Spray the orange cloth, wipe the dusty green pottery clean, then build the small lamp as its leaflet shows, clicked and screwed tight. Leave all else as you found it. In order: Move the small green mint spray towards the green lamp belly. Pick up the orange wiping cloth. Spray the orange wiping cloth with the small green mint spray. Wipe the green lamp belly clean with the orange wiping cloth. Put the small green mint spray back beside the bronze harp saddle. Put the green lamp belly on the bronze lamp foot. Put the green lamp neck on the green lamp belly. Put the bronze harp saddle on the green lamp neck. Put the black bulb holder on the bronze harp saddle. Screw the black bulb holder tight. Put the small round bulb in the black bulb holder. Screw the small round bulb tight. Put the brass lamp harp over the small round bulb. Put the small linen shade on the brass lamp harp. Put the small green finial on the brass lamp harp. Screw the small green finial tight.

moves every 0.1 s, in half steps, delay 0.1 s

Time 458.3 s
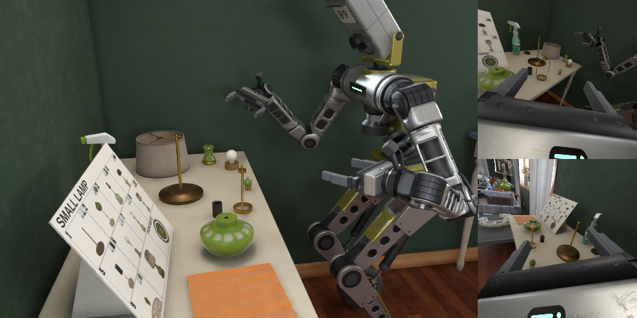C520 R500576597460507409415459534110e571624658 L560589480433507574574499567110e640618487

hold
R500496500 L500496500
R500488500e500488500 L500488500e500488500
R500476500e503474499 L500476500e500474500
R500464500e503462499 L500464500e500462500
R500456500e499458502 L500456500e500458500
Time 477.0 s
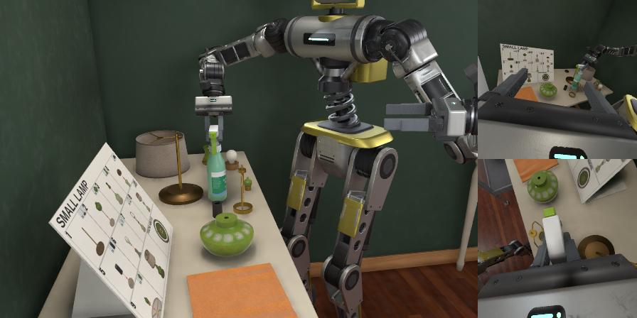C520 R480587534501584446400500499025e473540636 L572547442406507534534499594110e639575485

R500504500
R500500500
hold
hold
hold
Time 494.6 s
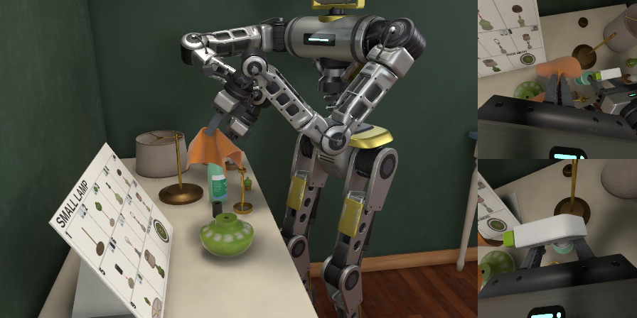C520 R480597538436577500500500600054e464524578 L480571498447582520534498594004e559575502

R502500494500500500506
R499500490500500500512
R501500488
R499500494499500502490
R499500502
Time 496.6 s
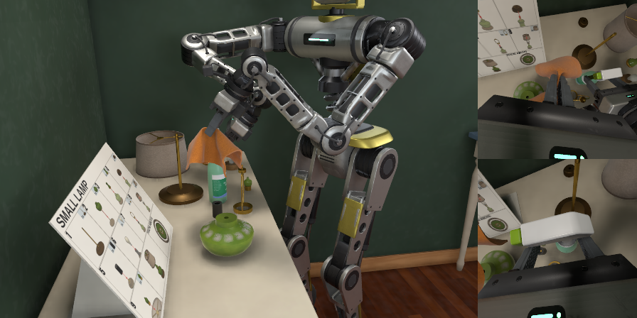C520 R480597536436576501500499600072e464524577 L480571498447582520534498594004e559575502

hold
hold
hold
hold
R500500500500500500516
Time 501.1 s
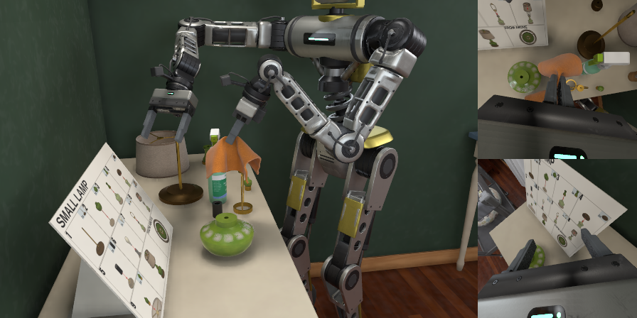C520 R450570486473573437408500539088e461512591 L493578502452587509520500598004e569582504

hold
hold
hold
hold
hold
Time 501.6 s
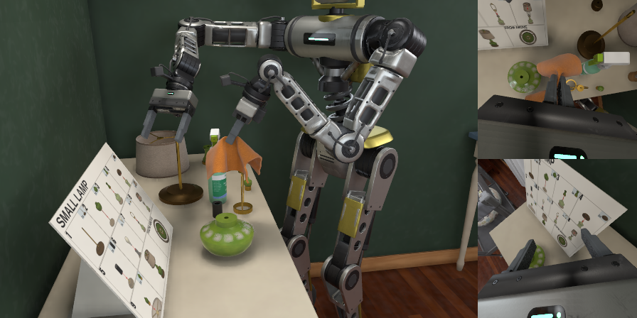C520 R450570486473573437408500539088e461512591 L493578502452587509520500598004e569582504

hold
hold
hold
hold
hold
hold
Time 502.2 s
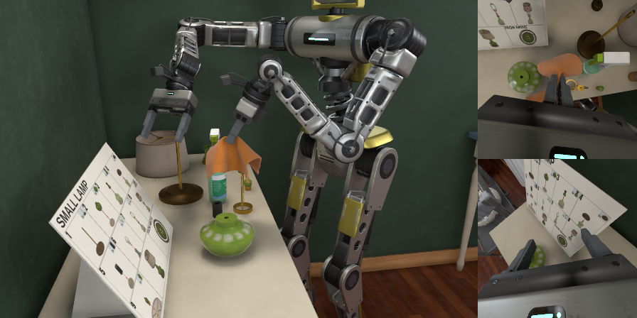C520 R450570486473573437408500539088e461512591 L493578502452587509520500598004e569582504

L476526460499500497500
L455554424499500494500
L458562419499498494500
L471560432498496496500
L475558455498494496500e503496478
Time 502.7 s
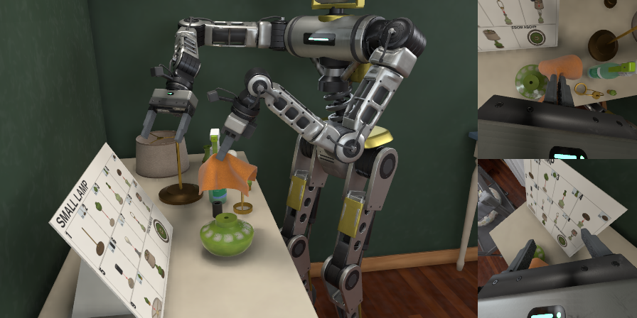C520 R450570486473573437408500539088e461512591 L486587490456589509520500598004e567580499

L476558472498494496500
L475556476499494497500
L478554476499494497500
L482550473499492497500
L486550471498492499500
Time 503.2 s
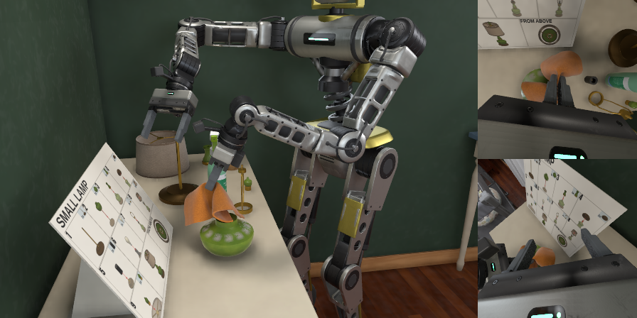C520 R450570486473573437408500539088e461512591 L479603480459591507515500599004e567579496

L489546469498492499500
L492542468500490500500
L495536468500490500500
L498532467499492502500
L501526467499492502500
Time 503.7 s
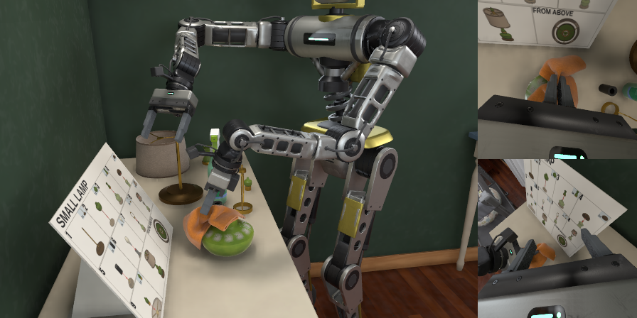C520 R450570486473573437408500539088e461512591 L477615472460591503507500600004e566578494

L506518466501490503500
L513508466501492503500
L522502467499492504500
L528498468498492506500e532514488
L533500472499494504500
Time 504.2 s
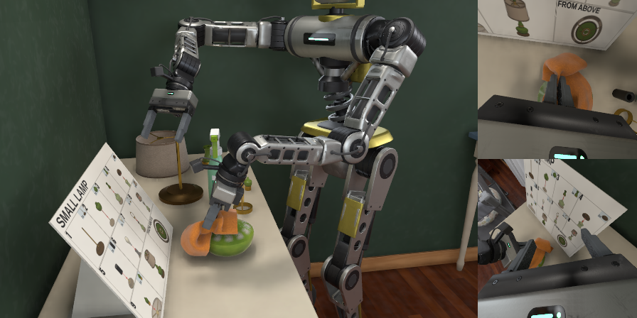C520 R450570486473573437408500539088e461512591 L479619463457590500500500600004e568578492

L538502479501496506500
L539502485500496507500
L542502492500498507500
L542502499500500507500
L542504506500502507500
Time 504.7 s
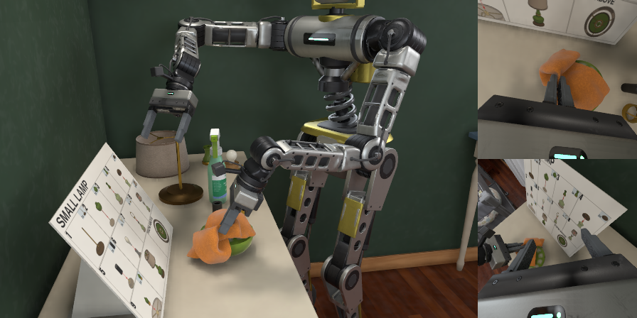C520 R450570486474573437408500539088e461512591 L490619458451587498496500600004e579583492

L539506514500504507500
L537506517501506506500
L535506523501506506500
L529508532499508504500
L524508536501508503500e536508512
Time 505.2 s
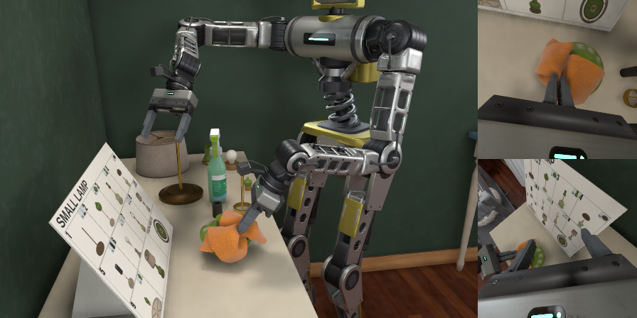C520 R450570486474573437408500539088e461512591 L500620461446584500500500600004e592588496

L518506538502510501500
L512506539502510501500
L504504544500510500500
L498500547501510498500
L490498544499512497500
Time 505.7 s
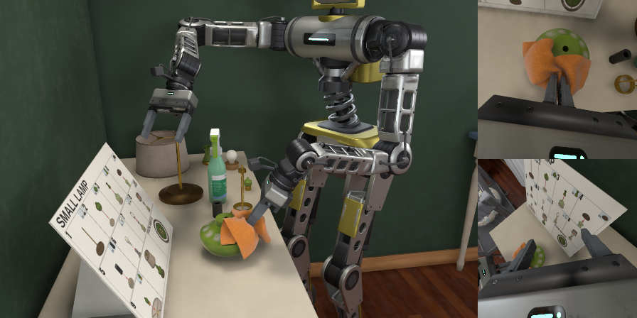C520 R450570486473573437408500539088e461512591 L505621472444583505509500600004e599590500

L483498539499510497500
L477496538501510496500
L472494534499508494500
L467496528499506494500
L461496522499506494500
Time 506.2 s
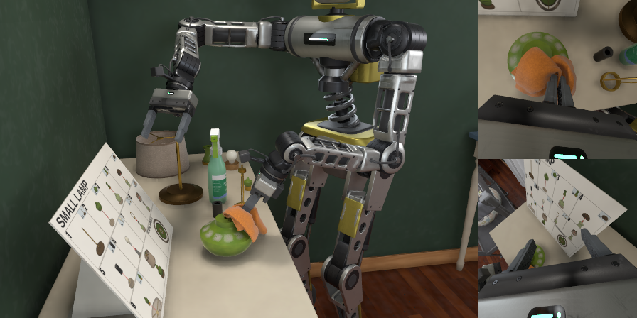C520 R450570486473573437408500539088e461512591 L500620483448585509517500598004e595590503

L461496515497504493500
L459496511498502492500
L457496503500500493500
L457498496499498494500e454482486
L459500489497496493500e456482483
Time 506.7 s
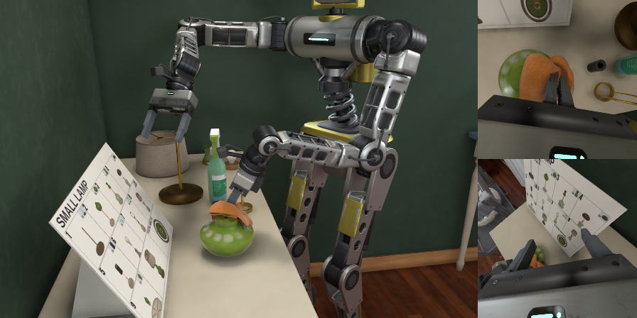C520 R450570486473573437408500539088e461512591 L489619486454588510520500598004e582587502

L462500482497496493500
L465500477499496494500
L468500472499494497500
L474502466499490497500
L479504462499490497500
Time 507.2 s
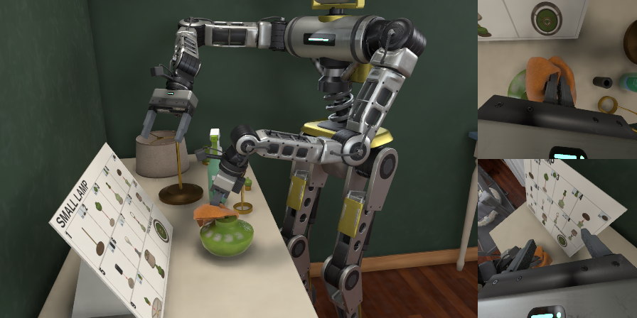C520 R450570486473573437408500539088e461512591 L479619481458591507515500599004e570581498

L487502462499490497500
L493502460500490500500
L500500457499490502500
L504496457499490502500
L512496460501490503500
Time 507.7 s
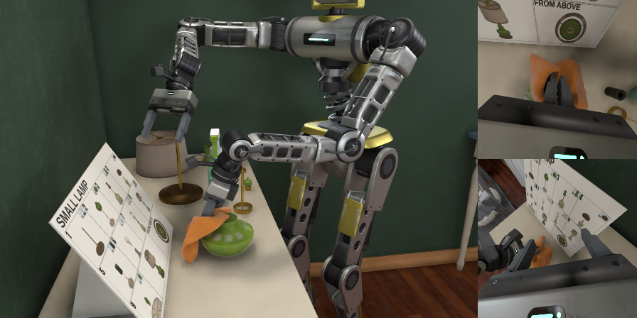C520 R450570486473573437408500539088e461512591 L476620470459591503506500600004e566578494

L520498463501490503500
L525500466499492504500
L530498469498494506500
L534500474500494507500e539516492
L534500482501496506500
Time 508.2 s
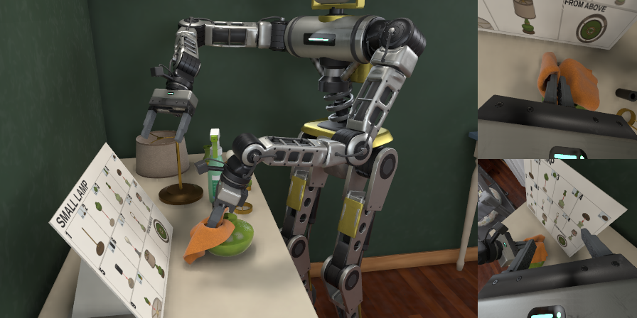C520 R450570486474573437408500539088e461512591 L482619460455590499499500600004e571580492

L523500491501498503500
hold
hold
L498500499
hold
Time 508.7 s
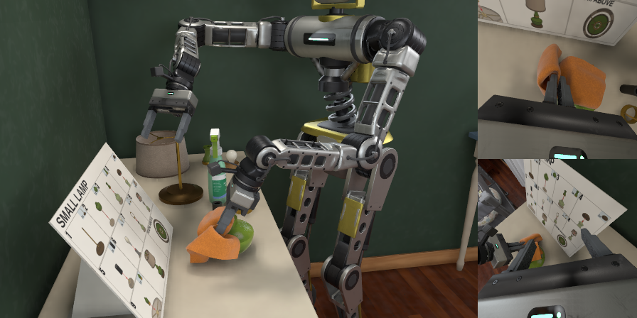C520 R450570486473573437408500539088e461512591 L487619458453588498497500600004e576582491

hold
hold
L517502499499498504500
L533504501500498507500
L540506505500500507500
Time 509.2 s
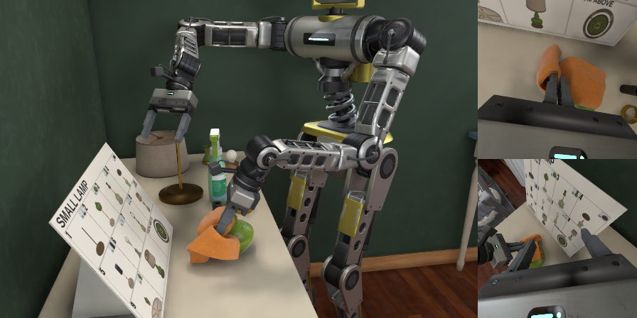C520 R450570486474573437408500539088e461512591 L488619458452588498496500600004e578583491

L539508509500502507500
L538508516500504507500
L536506522499506504500
L531506526499506504500
L528508531502508504500
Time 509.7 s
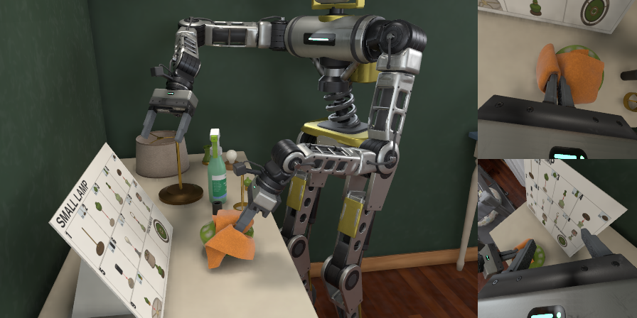C520 R450570486474573437408500539088e461512591 L498620461446584499499501600004e590588496

L522508536501510503500e533506512
L515508539502510501500e527506511
L507506543502510501500e516504513
L503506545501512498500
L493504546502512497500
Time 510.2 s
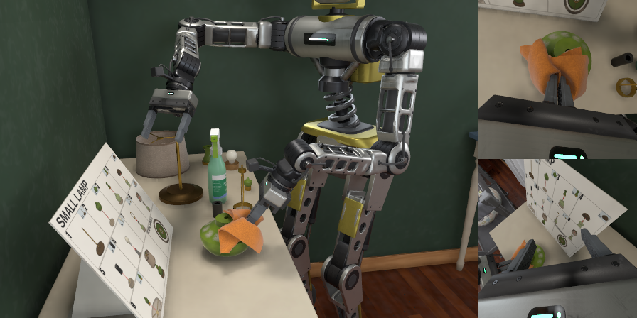C520 R450570486473573437408500539088e461512591 L504621470443582503507501600004e598589500

L487502544501510496500
L479500542501510496500
L473498537501510496500
L467498531499508494500
L463496526499506494500
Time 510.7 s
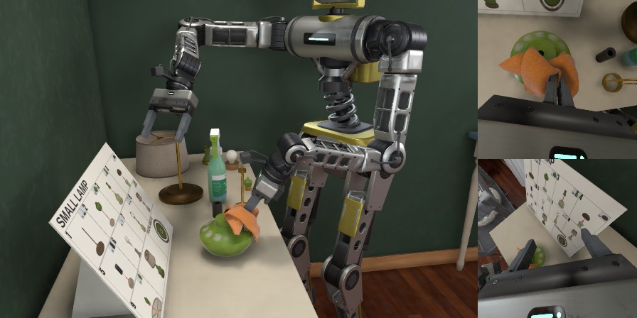C520 R450570486473573437408500539088e461512591 L501620481447584508516500599004e595590503

L461496519500506493500
L458496513498504492500
L458498506497502493500
L457498500497500493500
L458498494497498493500e452482485
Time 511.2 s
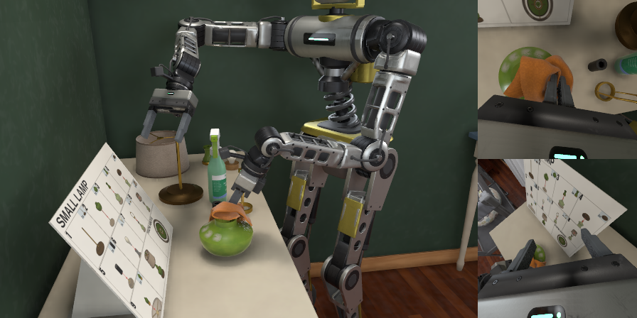C520 R450570486473573437408500539088e461512591 L490620486453588510520500598004e583587502

L461498486499496494500
L464500478499494494500
L466502475499492494500
L471502471498492496500
L479502467499492497500
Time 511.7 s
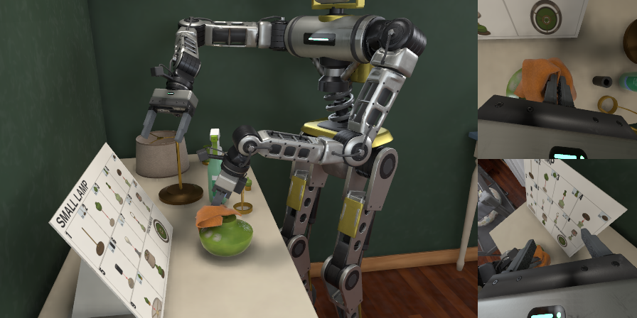C520 R450570486473573437408500539088e461512591 L480620482458590506515500599004e571582499

L484502463499492497500
L488502461500490500500
L496500459500488500500
L503500459500490500500
L509498461499490502500
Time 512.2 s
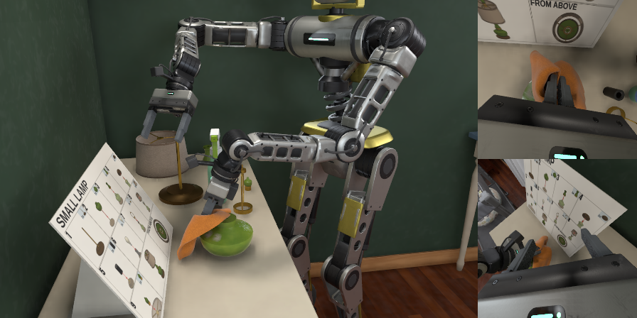C520 R450570486473573437408500539088e461512591 L476620472459591503506500600004e566578495

L516498462501490503500
L522498464499490504500
L527498467499492504500e531512487
L531500475501494506500
L535500480500496507500
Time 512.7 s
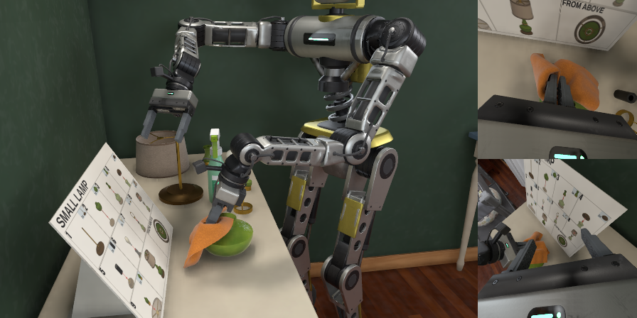C520 R450570486474573437408500539088e461512591 L481619462456590499498500600004e570579492

L539502485500496507500
L540502491500498507500
L540504498500500507500
L540504505500502507500
L538506511498504506500
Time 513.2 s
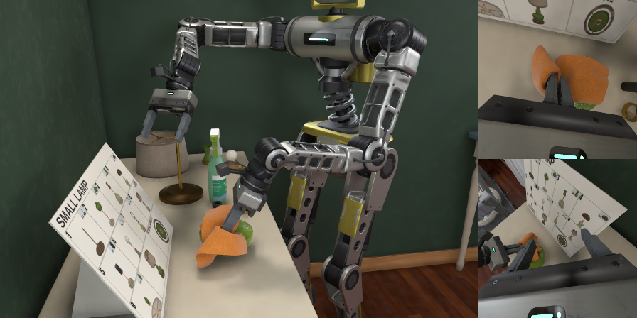C520 R450570486474573437408500539088e461512591 L491620458450586498496500600004e581585493

L537506517501504506500
L533506522501506506500
L528506526499508504500
L517506518
L504504508
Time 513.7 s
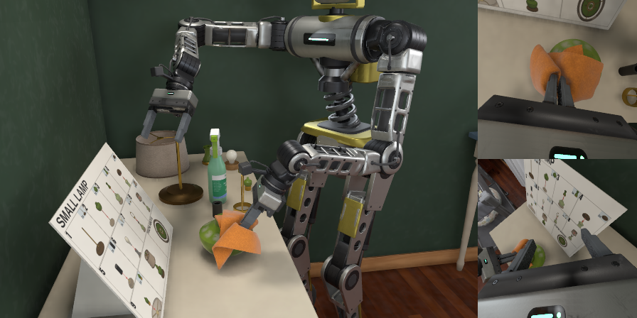C520 R450570486473573437408500539088e461512591 L501621463445583500501501600004e593588497

hold
hold
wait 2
L488500489501498491500
L476500479501496484500e454484472
L469498477501494481500e446480469
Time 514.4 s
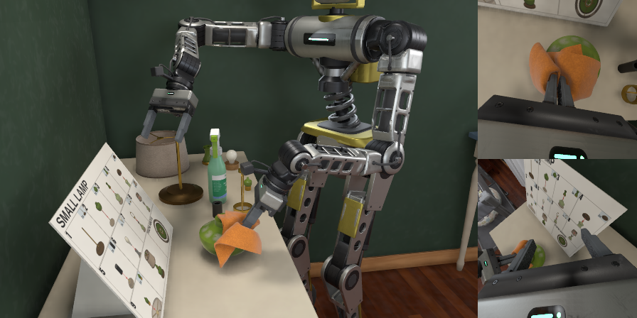C520 R450570486473573437408500539088e461512591 L501621463447585500501500600004e592588497

L469498482501494481500
L467496488502494482500
L467496492499496483500
L466496497499498483500
L466498501499498483500
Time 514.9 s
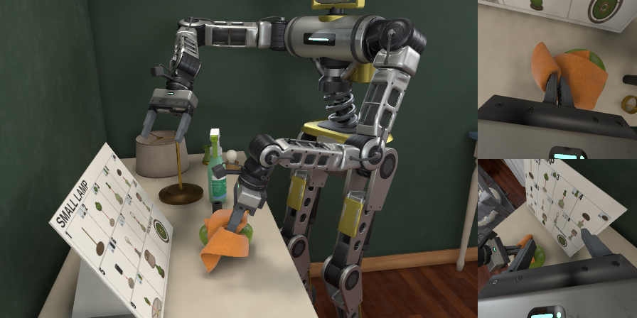C520 R450570486473573437408500539088e461512591 L492620459463593499496499600004e576582490

L467498507501500484500
L469498511501502484500
L469500513499502483500
L471500519499504483500
L476500522500504486500
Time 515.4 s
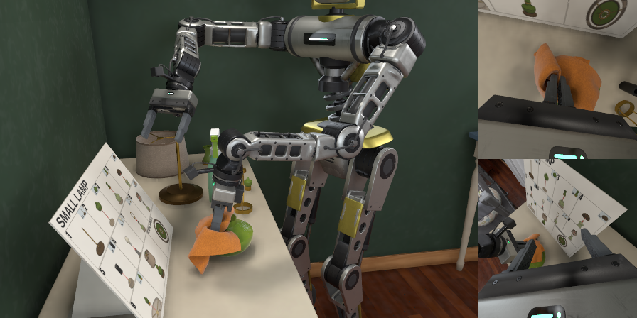C520 R450570486473573437408500539088e461512591 L483620461478598500497499600004e561572488

L479500524499506490500
L481502528501508496500
L484502531501508498500
L491504532500506500500
L495504533500508500500
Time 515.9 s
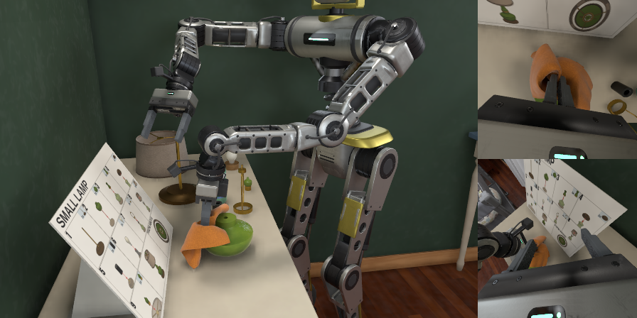C520 R450570486473573437408500539088e461512591 L477620468486599501504499600004e553566490

L501502534500510500500
L505500532500508500500
L511500531502508504500
L513498531503510507500
L519498529502508508500e533530508
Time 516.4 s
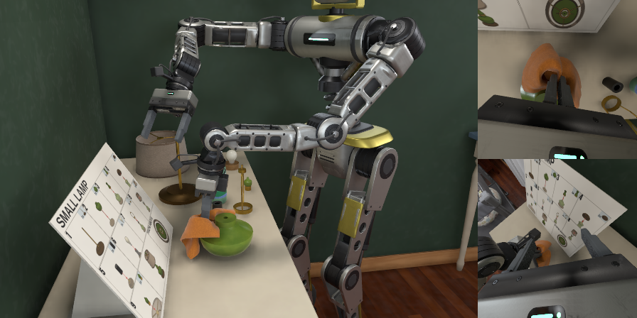C520 R450570486474573437408500539088e461512591 L477620477485599502511500599004e555570495

L519498525502506508500e534530506
L513500513501504506500
L504500505
hold
hold
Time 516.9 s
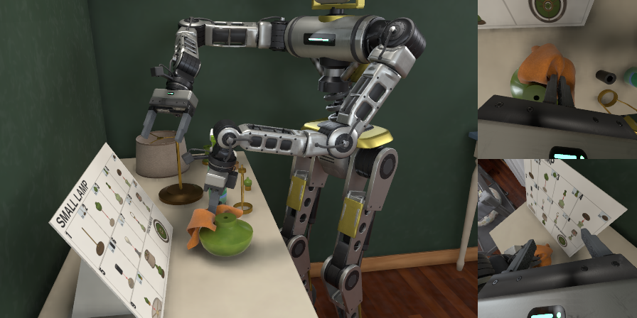C520 R450570486474573437408500539088e461512591 L481620482479598504516499599004e562576496

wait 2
L491502484499498494500
L481504471498494489500
L481504463497492491500
L485504461499490494500
L494502458499490497500
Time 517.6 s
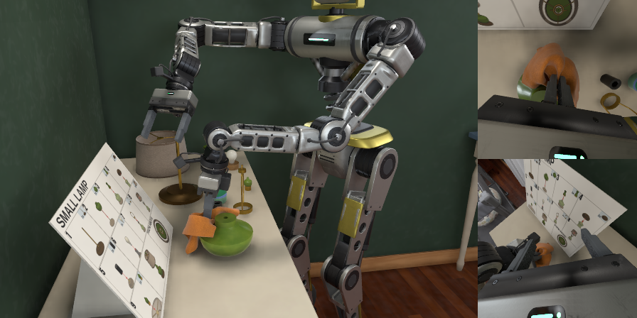C520 R450570486473573437408500539088e461512591 L478620477485599502512500599004e556570494

L499500458498490499500
L506498458498490499500
L514498461500490500500
L522498464501490506500
L524492468501492510500
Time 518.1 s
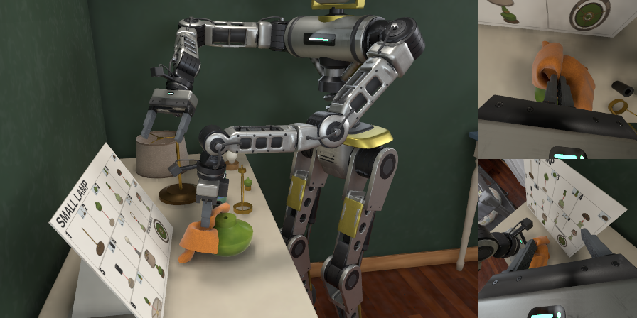C520 R450570486473573437408500539088e461512591 L478620466486599500503500600004e554567489

L517468475500494507500
L508442484499498504500
L504420486e499488480
L503410485
L501404484
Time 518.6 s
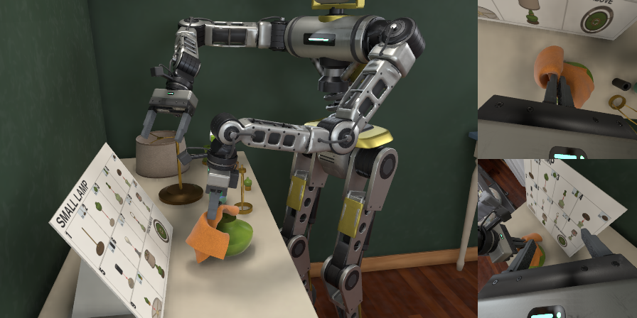C520 R450570486474573437408500539088e461512591 L482608459480598500499500600004e559569486

L502406482501498503500
L508416467499496512500
L517434446498494521500
L529464421498486525500
L538494403498476525500e552522469
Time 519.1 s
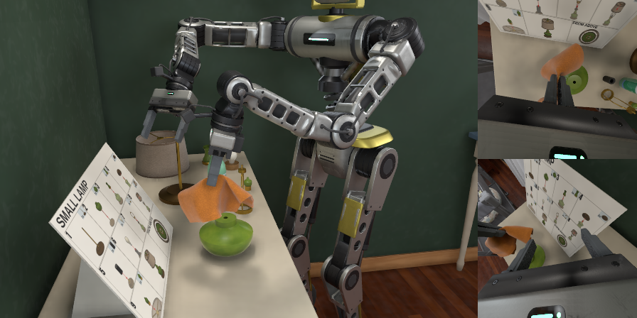C520 R450570486474573437408500539088e461512591 L485585451472596498496501600004e558565480

L543522399497468522500
L542542405497462519500
L534562424496462517500e530536527
L528578444497466512500e508536553
L514584471496478507500e494528556
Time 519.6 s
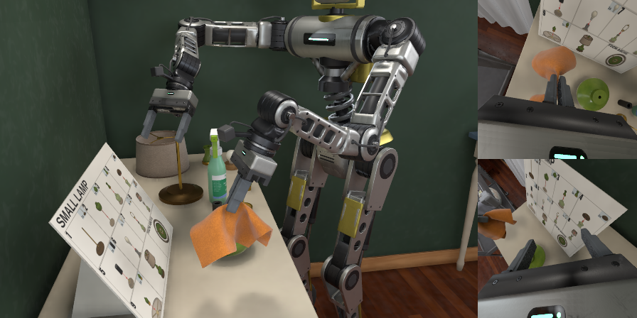C520 R450570486473573437408500539088e461512591 L495592426455588485467500595004e570572478

L506580492497490501500e497520541
L500578500498496499500
L499576502
L499574502
L499574502
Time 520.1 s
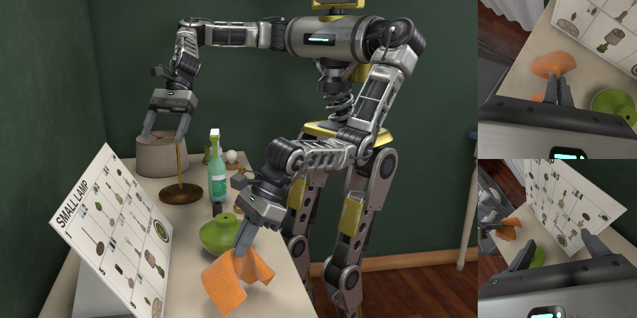C520 R450570486473573437408500539088e461512591 L498614422455587479458500591004e570577487

L501576503
L502572501
L500556500
L500538500
L500520500
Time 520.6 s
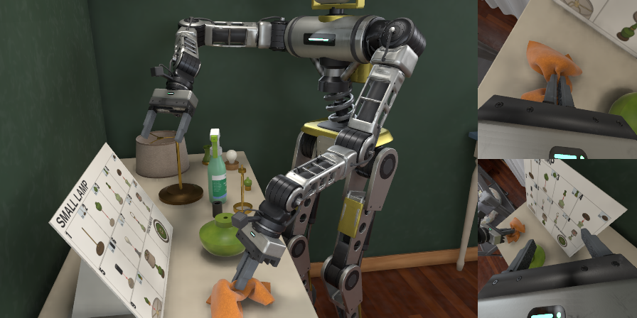C520 R450570486473573437408500539088e461512591 L498633422455587479458500591004e571578487

hold
hold
L502504501500500500540
L502504501500500500540
L500502500501500498528
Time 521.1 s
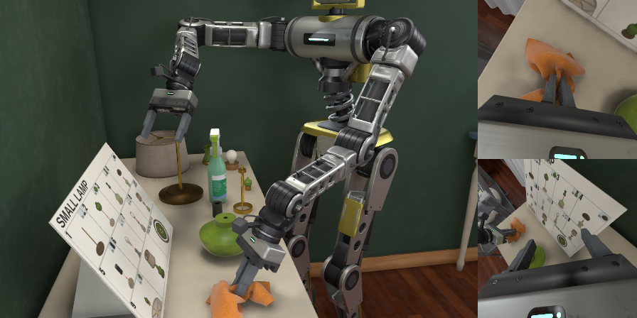C520 R450570486473573437408500539088e461512591 L498635422455587479458500591022e571578487

hold
R502498504500500500472 L500496500
R513496521503496499500 L503476502
R526492544506494499500 L507454504
R539488567508490498500 L508440503
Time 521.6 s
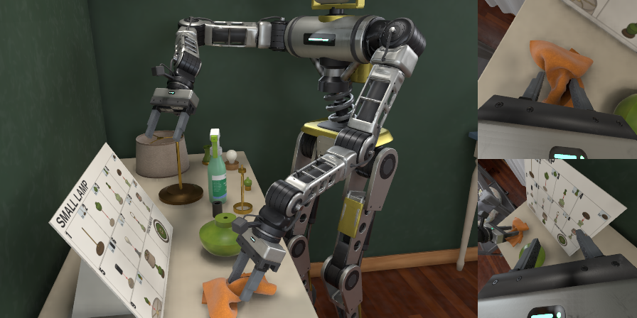C520 R452570488474574438407500538060e461512593 L498633422455587479458500591050e571578487

R548486583511488498500 L509434501499498502500e509506504
R554488589512488496500 L512428496496494507500e514508507
R555490590512486496500 L517424485494488513500e512510515
R555494590513484494500 L527418467491482518500e498506521
R555498590512482493500 L539416449489480519500e493502514
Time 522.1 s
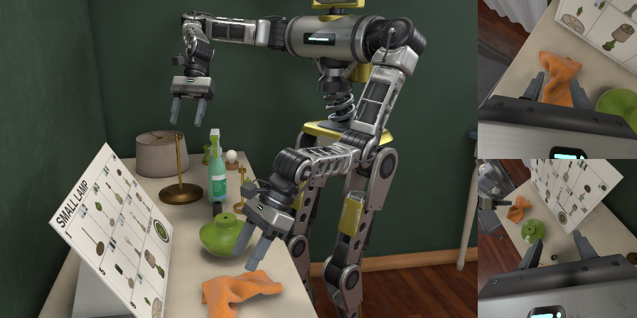C520 R464566510482580442404499528060e461507611 L501614422452584474454501589050e573580490

R555502590509480497500 L544418438490480515500e483494503
R552510588508478498500 L546424435493482510500e484488484
R542526571504476498500 L540432443497488508500
R530538549499476497500 L536442450497490505500
R517542526498484499500 L527458463
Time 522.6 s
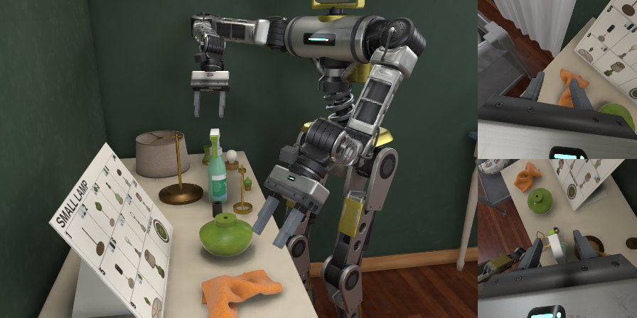C520 R478568533495584446400500509060e467510633 L513593406447575460440500580050e571579489

R506534509500494500500 L517472475499496502500
R502520501 L509484487
L503494495
hold
hold
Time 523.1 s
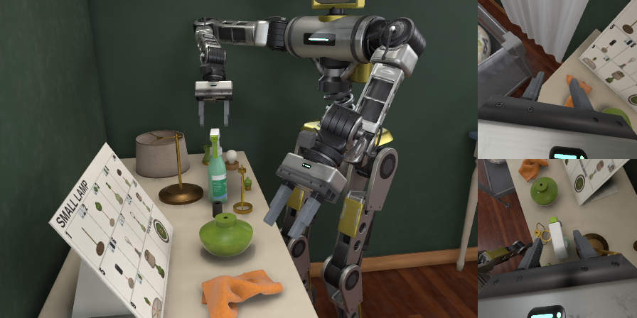C520 R480575536499584445400500502060e469513636 L517586400447573457437500577050e570577484

hold
R501522496
R503544492e489506481
R502552494
R501548496
R501538498
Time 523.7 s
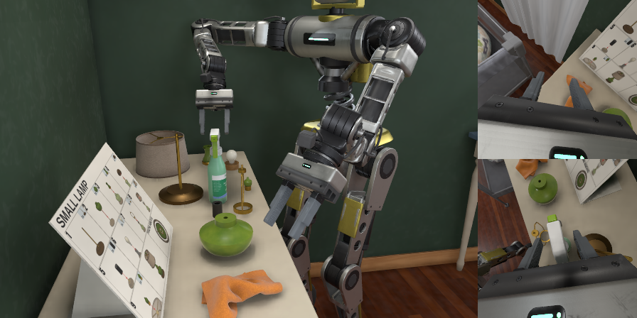C520 R480583535499584446400500502060e467514632 L517586400447573457437500577050e571576484

R500526500
R500514500
hold
hold
R500500500500500500460
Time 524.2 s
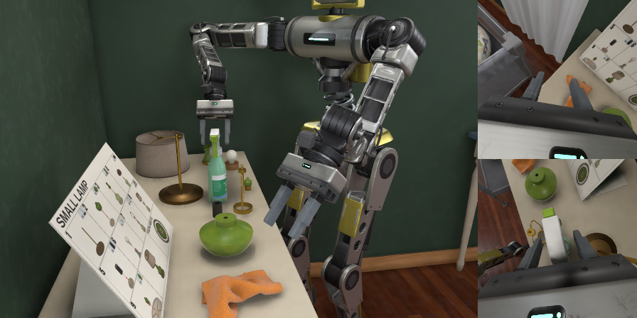C520 R480589535499584445400500502060e466517631 L517586400447573457437500577050e571576484

R500500500500500500460
R500500500500500500462
hold
hold
hold
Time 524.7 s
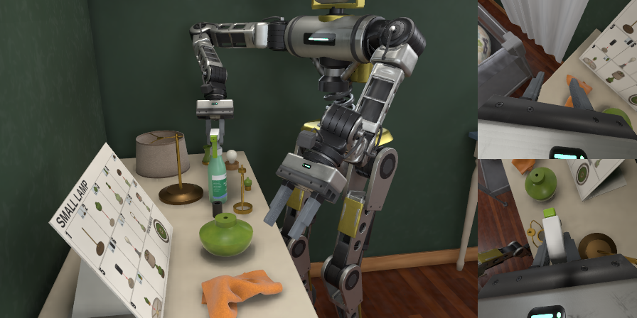C520 R480589535499584445400500502025e466517631 L517586400447573457437500577050e571576484

R499486502
R499470502
R495452497500504500500
R487440494500510500500
R456432490502526497500
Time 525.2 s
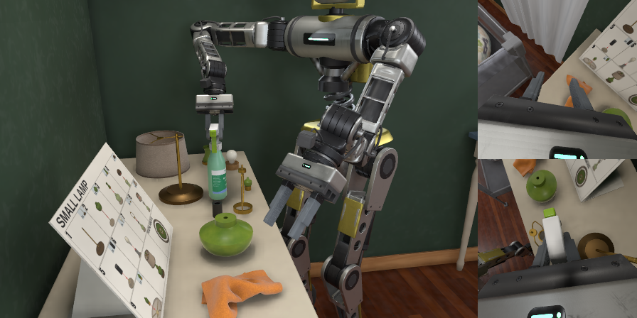C520 R480584535499584446400501503025e467515632 L517586400447573457437500577050e571576484

R423434485503540495500
R400446484503544495500
R390462489502542497500e494478479
R384474494503538499500
R381482498503536499500
